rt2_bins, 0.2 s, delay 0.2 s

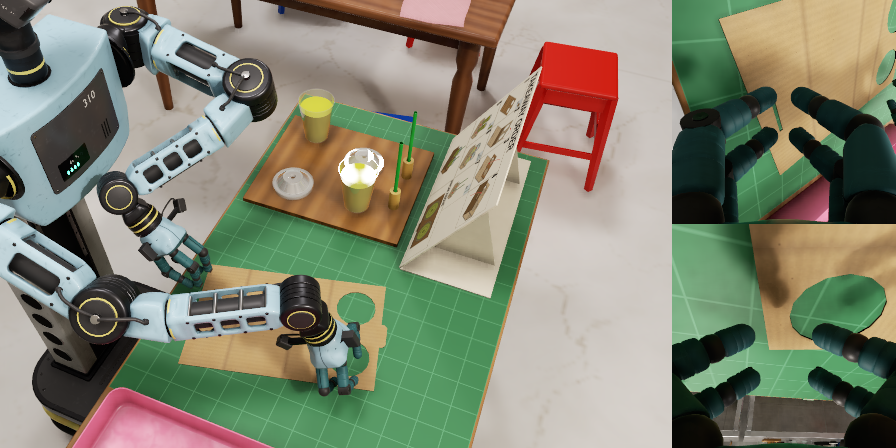R 680 -107 29, 37 9 -92, -24 97 0, 35, tips 19 -26 110, 19 25 110, -19 25 110, -19 -25 110. L 339 -45 63, 60 0 -80, 80 0 60, 10, tips 19 13 131, 19 -13 131, -19 -13 131, -19 12 131. Base. Camera 853 -655 1125, -23 60 -77, 93 38 2

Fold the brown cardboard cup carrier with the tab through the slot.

0 122 125 125 128 130 124 176 128 128 128 128 128 128 128 128 128 128 128 128 128 128 128 128 128 128 236 128 128 128 128 128 128 128 128 128 128 129 128 128 128 128
